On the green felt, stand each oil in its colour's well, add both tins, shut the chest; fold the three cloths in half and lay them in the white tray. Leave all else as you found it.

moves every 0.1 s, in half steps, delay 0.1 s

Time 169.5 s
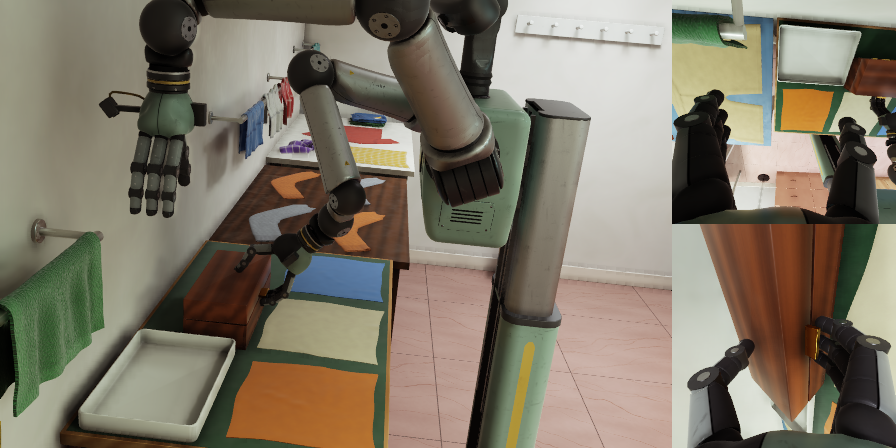C519 R469662604429570507570572494070t500455645i523543646m500543647r477543646e493549626 L445580497501600500509500600126t500576645i523426647m500426647r477426647e521507491

R503508502
R504506501e493518509
hold
R500500503
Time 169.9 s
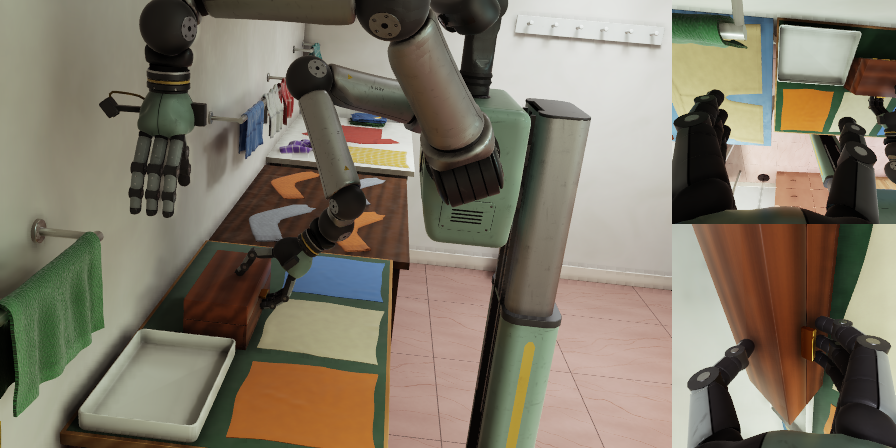C519 R469664604428570507569572493070t500455645i523543646m500543647r477543646e492553626 L445580497501600500509500600126t500576645i523426647m500426647r477426647e521506491

hold
hold
R510498500t500498500i500502500m500502500r500502500
R516498499m500503500r500503500
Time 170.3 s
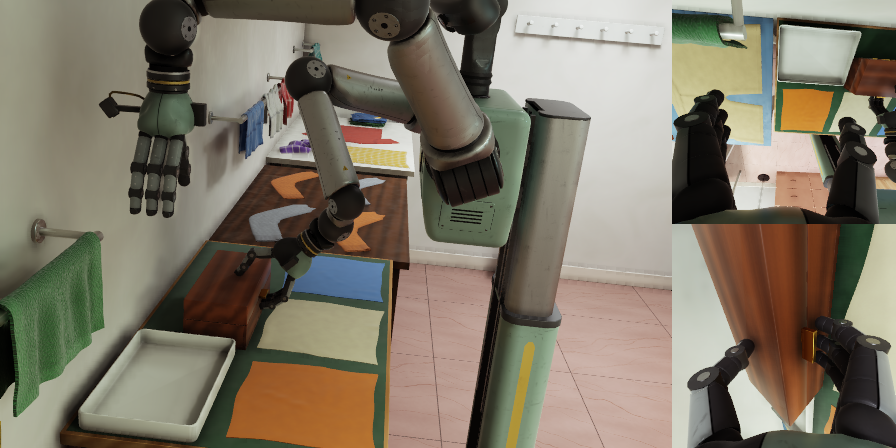C519 R469664604428569507569572493070t500455645i523543646m500543647r477543646e492553626 L445580497501600500509500600126t500576645i523426647m500426647r477426647e521507491

R521496499
R524496501
R527494501t500499500i500501500
R526488502501498498500
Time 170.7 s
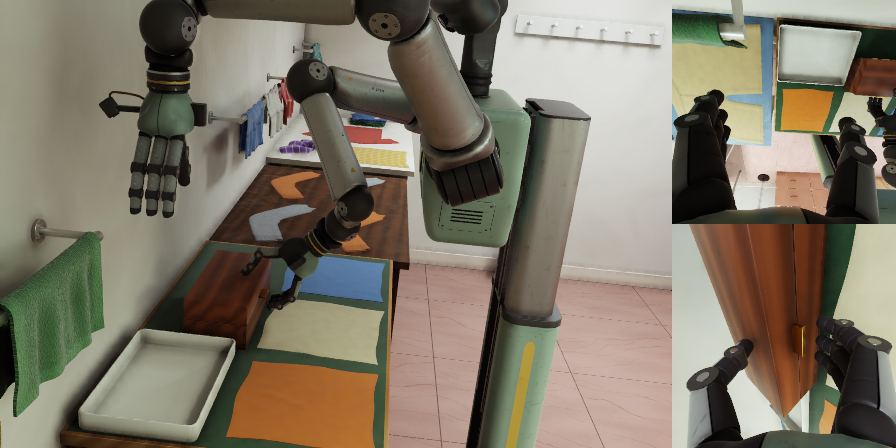C519 R474664604428570507569572493074t500454645i523545646m500545647r477545646e493553622 L445580497501600500509500600126t500576645i523426647m500426647r477426647e521507491

R518476506502498491500
R513462510502498484500
R512450514502496478500
R509440517500494474500
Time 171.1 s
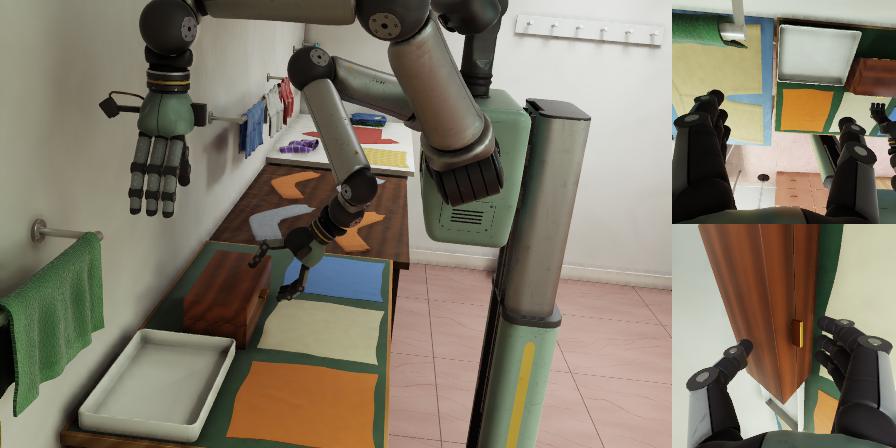C519 R478656606436577507577564496074t500453645i523545646m500545647r477545646e493544634 L445580497501600500509500600126t500576645i523426647m500426647r477426647e521506491

R510438520501494473500
R509442525502492471500
R503460535502490471500
R495476549500488470500e528482630
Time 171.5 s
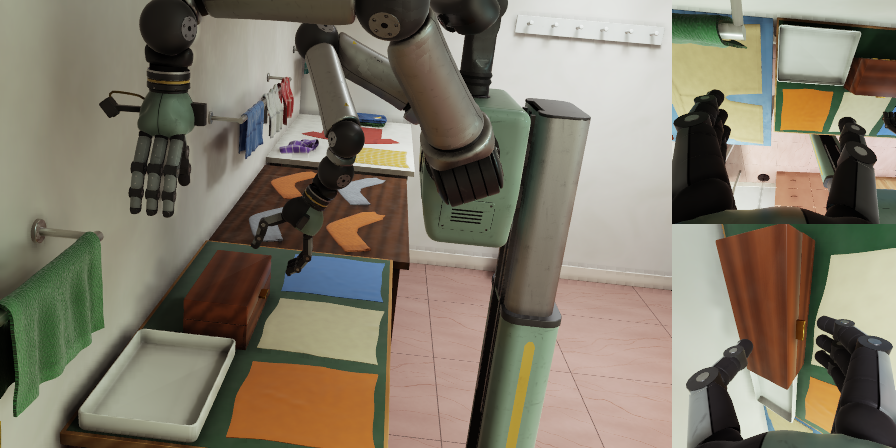C519 R479646610452587505588548500074t500453645i523545646m500546647r477545646e495534653 L445580497501600500509500600126t500576645i523426647m500426647r477426647e521507491

R490486555499488469500
R489486560499486469500
R491486561500486470500
R492488559500488470500
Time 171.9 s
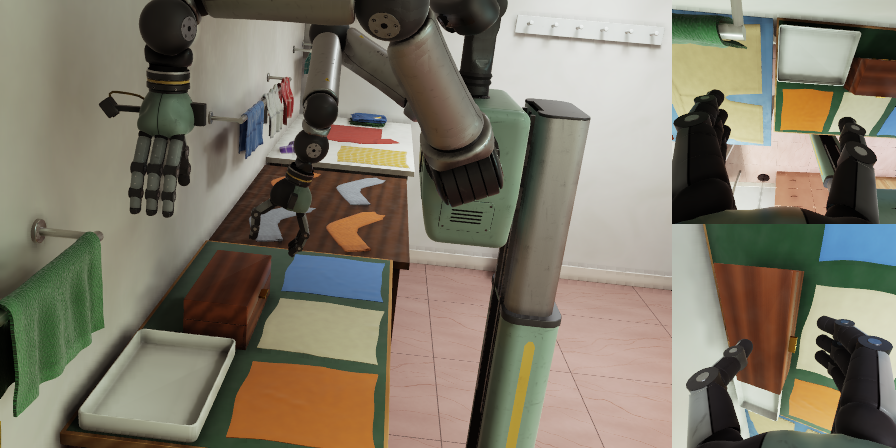C519 R477643622473596501596526509074t500453645i523545646m500546647r477545646e502532680 L445580497501600500509500600126t500576645i523426647m500426647r477426647e521507491

R492488552501488473500
R493490545500490477500
R495492536502492481500
R495494529501494486500e506496505
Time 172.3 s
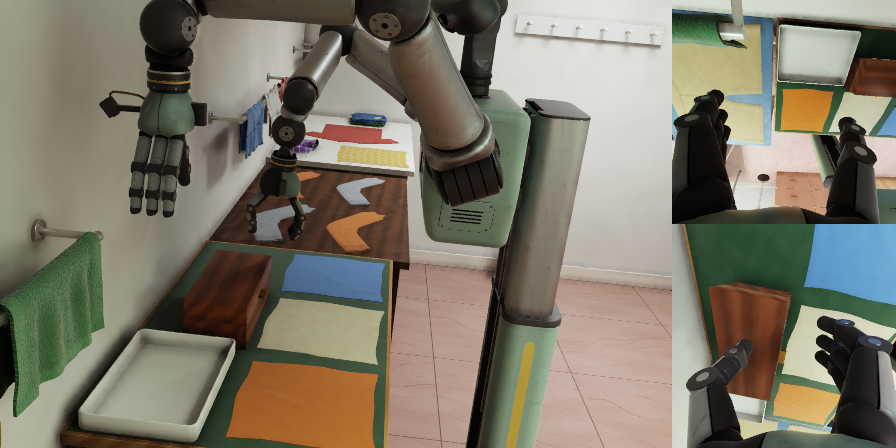C519 R476641633493600500598507517074t500453645i523545646m500546647r477545646e508533693 L445580497501600500509500600126t500576645i523426647m500426647r477426647e521507491

R498496519500496490500
R500496513
R502498507501498498500
hold
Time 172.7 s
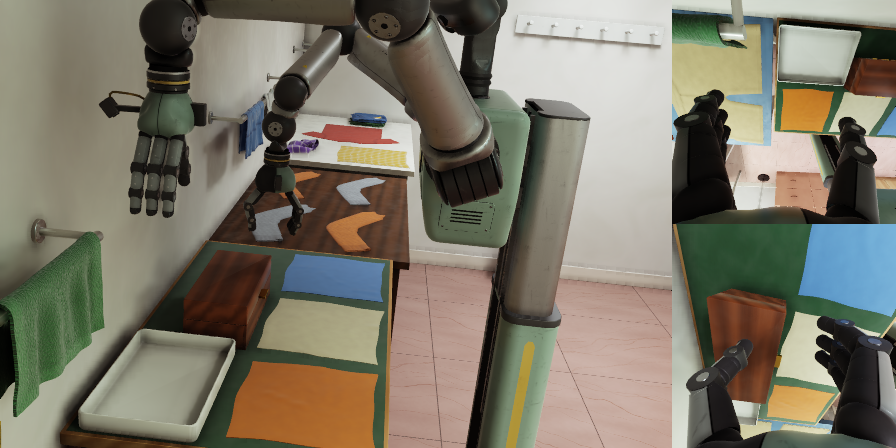C519 R475640637499600500598501520074t500453645i523545646m500546647r477545646e509533694 L445580497501600500509500600126t500576645i523426647m500426647r477426647e521507491

hold
hold
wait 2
L504496498500498500500
L507494491502494501500
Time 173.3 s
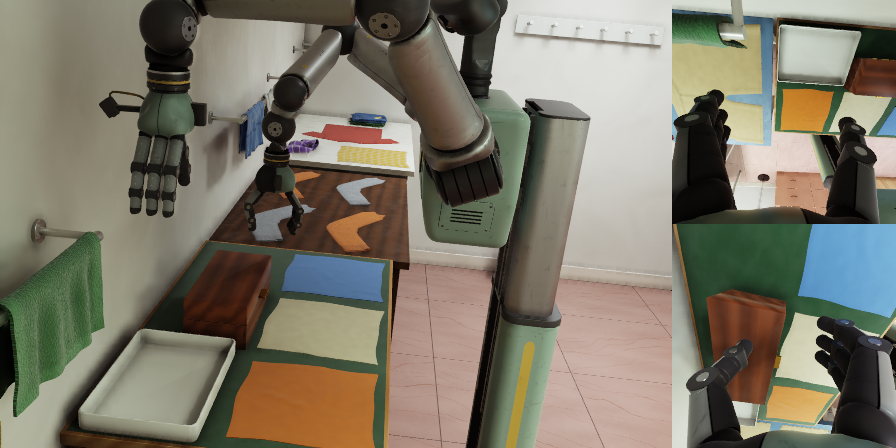C519 R475640637500600500598500520074t500453645i523545646m500546647r477545646e509532694 L445580497501600500509500600126t500576645i523426647m500426647r477426647e521507491

L511494483500492503500
R503498500 L514494475500488503500
L518492471503484502500e517498485
L520490465505480504500e522498482
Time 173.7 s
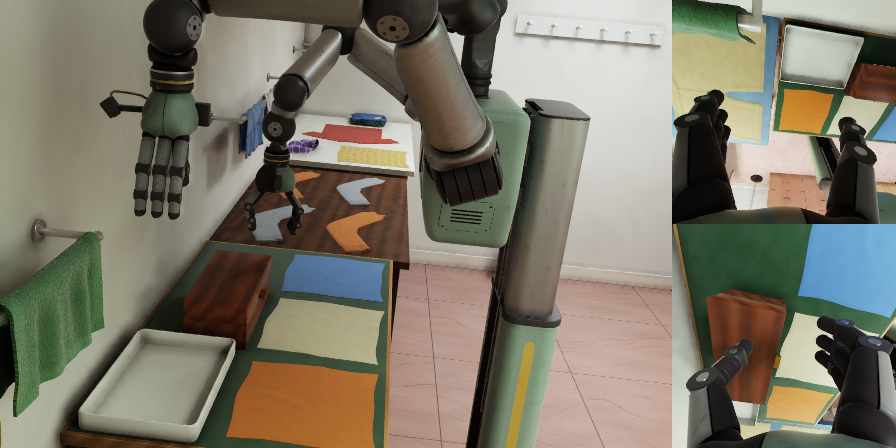C519 R475640637500600500598500520074t500453645i523545646m500546647r477545646e509532694 L447579492499600501501499600126t500576645i523426647m500426647r477426647e524507489

L523490460505478504500e526502477
L527492455505474504500e530506475
L529496452506472505500e533508470
L535498448509470505500e538510467
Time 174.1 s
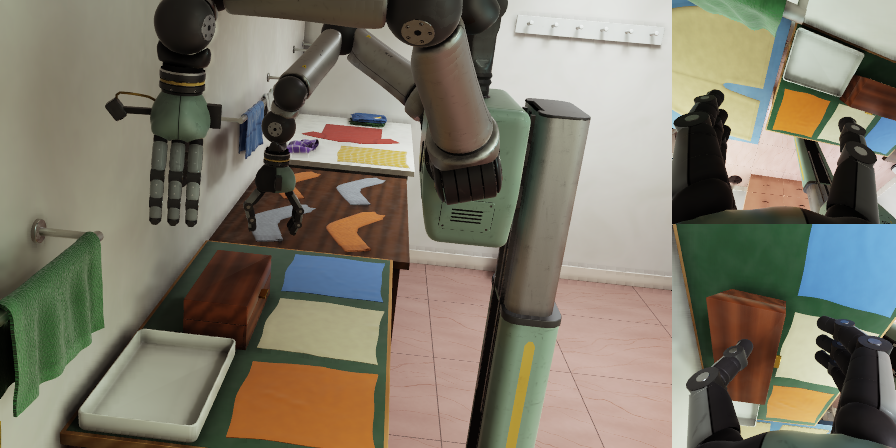C519 R475640637500600500598500520074t500453645i523545646m500546647r477545646e509532694 L453577481495600505480494598126t500576645i523426647m500426647r477426647e533508481

L538502448510468503500e540514465
L541508451512464501500e539518462
L542514452514464501500e543524460
L543520455516464502500e545530459
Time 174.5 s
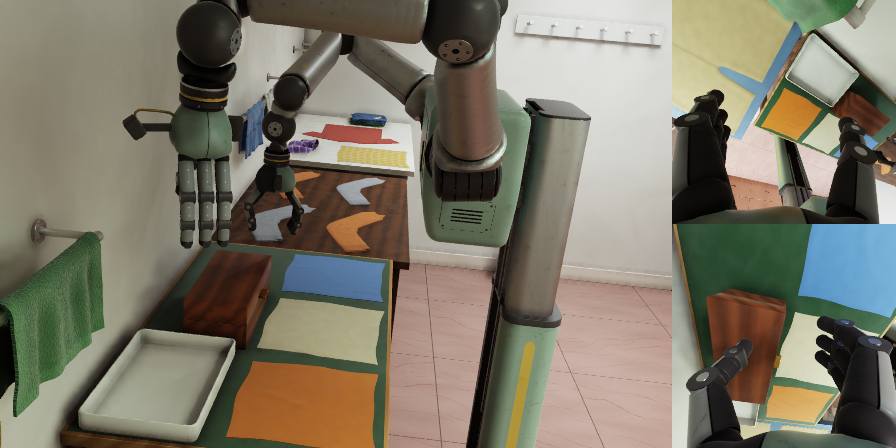C519 R475640637500600500598500520074t500453645i523545646m500546647r477545646e509532694 L461579470490599513456484588126t500576645i523426647m500426647r477426647e544512472

L543528460517462501500e545536459
L542536469521462499500e543542457
L538542477522462497500e539548457
L535550487525464494500e533554457
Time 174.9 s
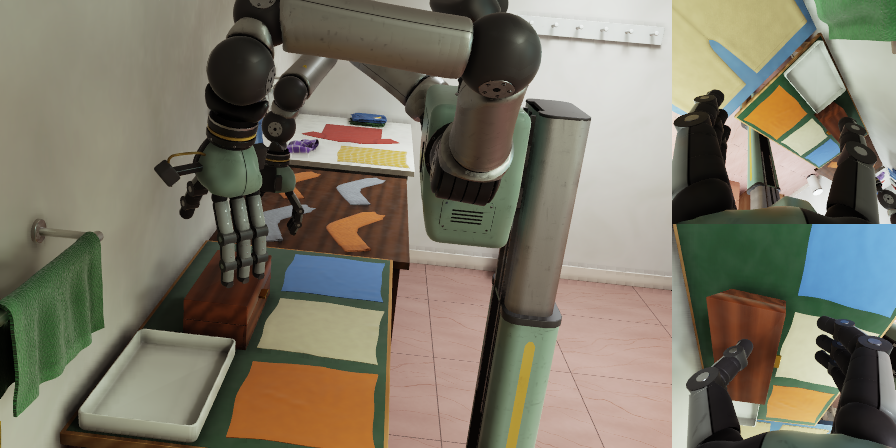C519 R475640637500600500598500520074t500453645i523545646m500546647r477545646e509533694 L469586463486596523435473571126t500576645i523426647m500426647r477426647e552519464

L530558498526466492500e529562459
L521568512529466489500e521572460
L511576529531466486500e509582462
L501584548532468484500
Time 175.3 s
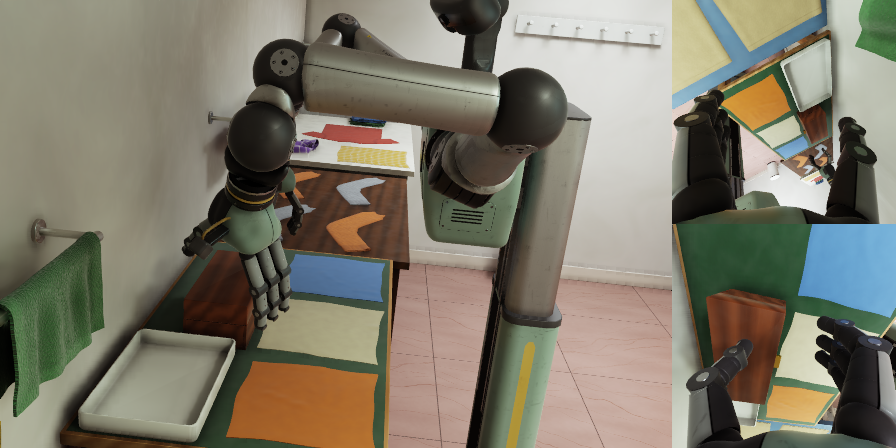C519 R475640637500600500598500520074t500453645i523545646m500546647r477545646e509533694 L474603465483589541415466540126t500576645i523426647m500426647r477426647e560538453

L492588569532472482500
L483584591533476477500e468600476
L476576610531480476500e456604481
L473564623527486475500e443596492
